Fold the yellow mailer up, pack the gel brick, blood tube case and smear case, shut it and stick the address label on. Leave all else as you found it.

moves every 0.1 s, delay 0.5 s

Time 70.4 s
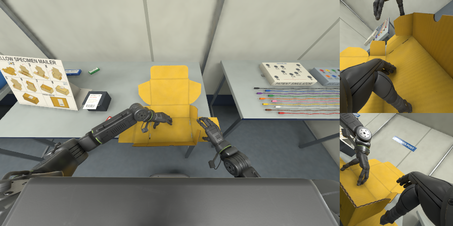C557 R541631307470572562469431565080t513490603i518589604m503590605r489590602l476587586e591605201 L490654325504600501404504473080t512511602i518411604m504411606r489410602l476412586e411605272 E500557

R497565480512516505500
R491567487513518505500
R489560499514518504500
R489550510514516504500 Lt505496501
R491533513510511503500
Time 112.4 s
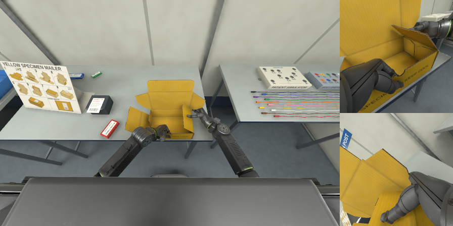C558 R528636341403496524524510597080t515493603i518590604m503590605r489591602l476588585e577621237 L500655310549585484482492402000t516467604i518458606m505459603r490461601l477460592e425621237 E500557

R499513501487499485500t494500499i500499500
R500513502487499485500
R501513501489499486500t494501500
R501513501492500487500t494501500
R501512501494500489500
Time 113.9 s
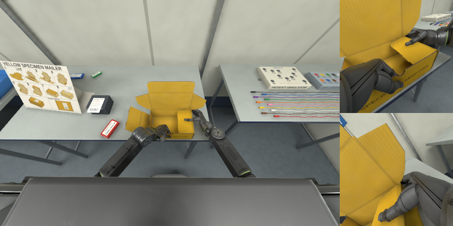C557 R528647342409521535536503593080t519492603i518591604m503590605r489591602l477587586e580620236 L500655310550585484482492402000t516467604i518458606m505458603r490461601l477460592e425622237 E500557

Rt481503499
Rt480503498 Lt502461473i496524487
Rt480503498
Rt480503498
Rt480503498i501498501
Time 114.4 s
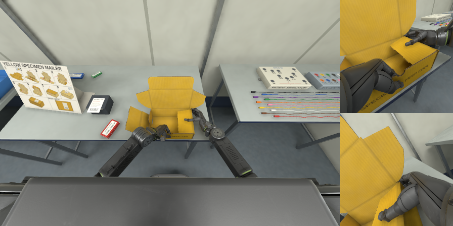C557 R528647342409522535536503593080t520493603i517590604m503590605r489591602l477587586e581620237 L500655310550585484482492402000t516467604i518458606m505458603r490461602l477460592e425622237 E500557

Rt482504498i501497501
Rt484505498
Rt486505499
Rt489505499i500496501
Rt491505500 Lt502462475i496523488
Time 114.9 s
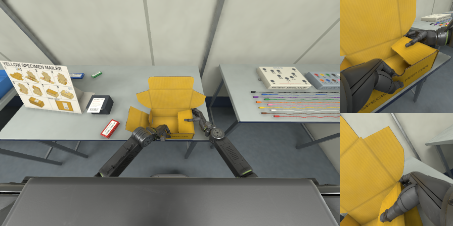C557 R528647341409522535536504593080t515493603i517591604m503590605r489591602l477587586e582619237 L500655310550585484482492402000t516467604i518457606m505458603r490461602l477460592e426622237 E500557

Lt500480491i498511495m499504498r500502499
Rt494504500 L500505500t500501500i500499500m500500501r500499500
Rt493504500i500497501 L500504500m500499500l500499500
Rt496504500 L501502500t500502500i500499500m501498500r500498500l500498500
Ri500497501 L501498500t499501499i500498500m501497499r500498500l500497500
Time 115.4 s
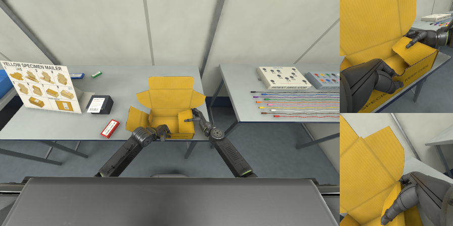C557 R528648341409522535537503593080t513490603i518590604m503590605r489591602l477587586e582619237 L500655310550585484482492402000t516467604i518457606m505458603r490461602l477460592e426622238 E500557

R499501500501499500500t499503500i500496501 L501497500t499501499i500497500m501496500r500496500l500496500
R499501500i500495501 L500486500t498507499i500488500m500490501r500491500l499487501
Rt500502500i500494502 L500471500t497513500i500484500m499485502r500482501l499481500
Rt497502500i500493502 L499456500501501500500t497519500i499482500m499484502r500480501l500480500
Rt496502500i499493502 L497450500502502500500t498513500m498487501l500488500
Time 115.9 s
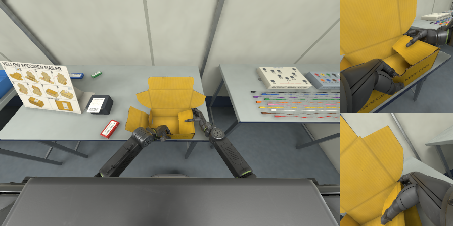C558 R528648341409522535536503593080t513491603i518588604m503590605r489591602l477587586e581620236 L500656310549585483482491402001t516471605i518456606m505457603r490459602l477460592e425621237 E500557

Rt494502501i499492502 L492455502505506501500t499504500r500492500l501492500
L484465505509511502500t500498500
Rt495503500i499493501 L477475508513516504500
L473480509516519504500
Ri500493501 L472481509517520504500
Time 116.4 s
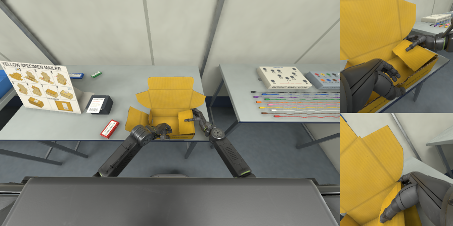C558 R528648341409522534536503593080t516492602i518586605m503590605r489591602l477587586e579620235 L500648310549586483482491402030t513483604i518440606m505442605r490442603l476441592e425621238 E500557

Rt497502500 L472481509517520504500
Rt496503500i500493502 L472481509517520504500
L472482509517520504500
Rt495503500 L472482509517520504500
Ri500495501 L472482509517520504500
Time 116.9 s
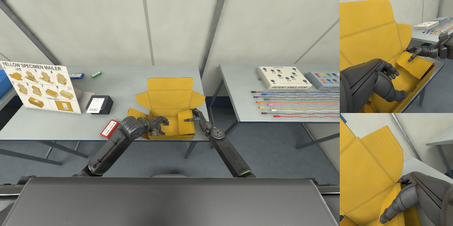C558 R528648341409522534536503593080t515491603i517582606m503590605r489591602l477587586e580620235 L494635312544589487468502405040t513487604i517434606m503434605r490434603l477433592e416618244 E500557

L466485508517519502500
Rt499502501i500496501 L456490507517517499500
Rt495502500i499497500 L444497505517516495500e456449483
Ri499498500 L434502504517514492500e464455474
L427505505517512490500e479474467
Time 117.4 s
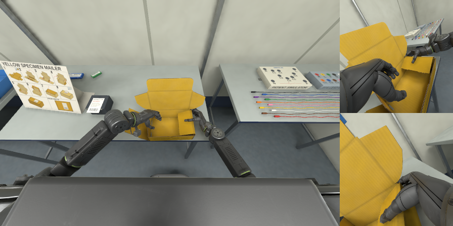C558 R528648341409522534536503593080t515491602i518580607m503590605r489591602l477587586e580620235 L482627316536593498442521421040t513487604i517434606m503434605r490434603l477433592e400607248 E500557

Rt495502500i500499500 L424506506517511489500
Rt497501501i500499500 L429510506517511487500
Rt495502500 L437516505516512484500
Rt496502500 L448524505515512482500
Rt495502500 L459532506513512481500
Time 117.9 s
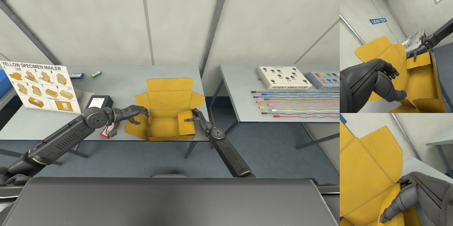C558 R528648341409522534536503593080t515492602i517580606m503590605r489591602l477587586e580620235 L465624319539591510426538444040t513487604i517434606m503434605r490434603l477433592e384589245 E500557

L476537505510510485500
L494541502
Rt496502500i500498501 L506535500
L508523498
Rt495502500 L505510498500501500500
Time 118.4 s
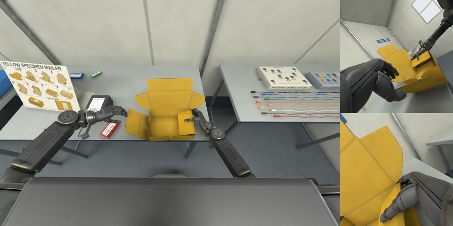C558 R528648341409522534536503593080t515492603i517581606m503590605r489591602l477587586e580620236 L438629323557579522428561466040t513487604i517434606m503434605r490434603l477433592e387595236 E500557

Rt496502500
Rt497502500i500497500
Rt496502500i500498500
Rt497502500
R501501499t496502500
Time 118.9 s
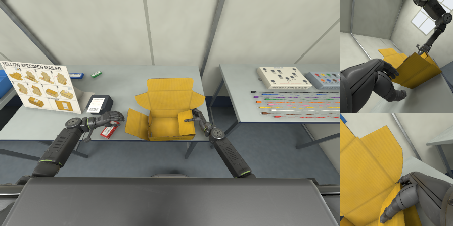C558 R528648341409522534536503593080t515492603i517582606m503590605r489591602l477587586e580620235 L433642324569569523435573478040t513487604i517434606m503434605r490434603l477433592e397605243 E500557

Rt495502500 L501499500
hold
Rt499501500
Rt496502500
Rt495502500
Ri500498501 L501499499
hold
Rt497502500
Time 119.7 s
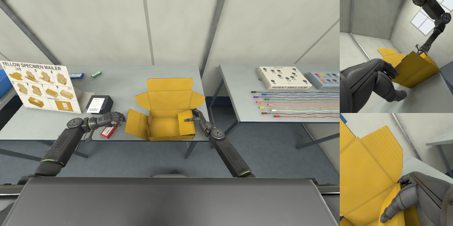C558 R528648341409522534536503593080t515492603i517582606m503590605r489591602l477587586e580620235 L433643324569568523435573478040t513487604i517434606m503434605r490434603l477433592e397605244 E500557

Rt499501500i500497500
Rt495502500i500497500
Ri500499500
hold
Ri500499500
